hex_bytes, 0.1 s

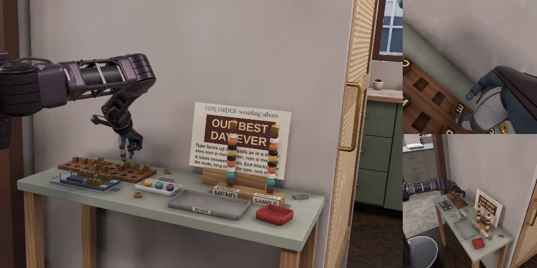R -224 414 1490, 0 100 0, 40 0 92, 14, tips 13 21 104, 13 58 105, 5 36 62, -8 34 56, -18 33 50. Base. Camera 462, 1 21 98, 100 -5 0

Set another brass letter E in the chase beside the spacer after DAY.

800800800800800800D40800800800800800800800800800800800800800800800800800800
